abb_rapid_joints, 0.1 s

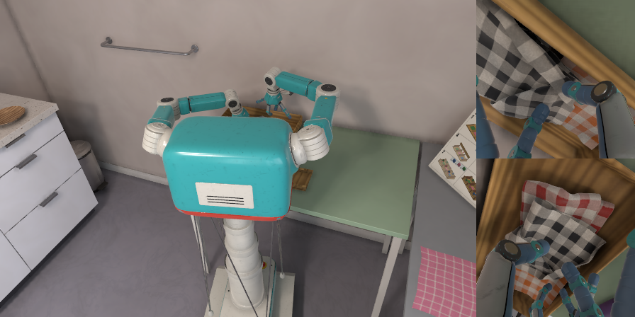R joints 86 32 -70 75 79 -82 -91, 578 -86 147, 23 5 -97, -86 49 -17, 22, tips 0 -18 123, 96 0 109, 0 18 123, -96 0 109. L joints 75 32 -71 85 65 -69 46, 556 54 69, 33 -20 -92, -85 37 -38, 23, tips 0 18 123, 96 0 108, 0 -18 123, -95 0 110. Torso joints 419. Base. Camera -952 -270 1095, 76 19 -62, 18 -98 -9
T_ROB_R: MoveAbsJ [86.4,31.9,-70.5,74.6,78.9,-81.9,-91.1], vmax, fine, tool0;
T_ROB_R: g_MoveTo 22.3;
T_ROB_R: Set_thumb [0.0,-17.7,123.3];
T_ROB_R: Set_index [96.1,0.0,108.7];
T_ROB_R: Set_middle [0.0,18.0,123.4];
T_ROB_R: Set_ring [-96.2,0.0,108.6];
T_ROB_L: MoveAbsJ [75.1,31.8,-71.1,85.1,65.1,-68.8,45.8], vmax, fine, tool0;
T_ROB_L: g_MoveTo 22.9;
T_ROB_L: Set_thumb [0.0,17.9,123.0];
T_ROB_L: Set_index [96.1,0.0,108.4];
T_ROB_L: Set_middle [0.0,-18.4,123.4];
T_ROB_L: Set_ring [-94.9,0.0,109.8];
Set_torso [418.8];
Set_base [0.0,0.0,0.0];

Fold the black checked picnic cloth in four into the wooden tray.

T_ROB_R: MoveAbsJ [86.3,32.2,-70.2,74.4,79.6,-82.4,-92.2], vmax, fine, tool0;
T_ROB_R: g_MoveTo 22.2;
T_ROB_R: Set_index [96.0,0.0,108.8];
T_ROB_R: Set_middle [0.0,17.9,123.3];
T_ROB_R: Set_ring [-96.1,0.0,108.8];
T_ROB_L: MoveAbsJ [76.0,32.7,-70.3,86.5,66.0,-70.2,46.2], vmax, fine, tool0;
T_ROB_L: g_MoveTo 22.6;
T_ROB_L: Set_thumb [0.0,18.2,123.0];
T_ROB_L: Set_index [96.6,0.0,108.2];
T_ROB_L: Set_middle [0.0,-19.1,123.0];
T_ROB_L: Set_ring [-96.5,0.0,108.8];
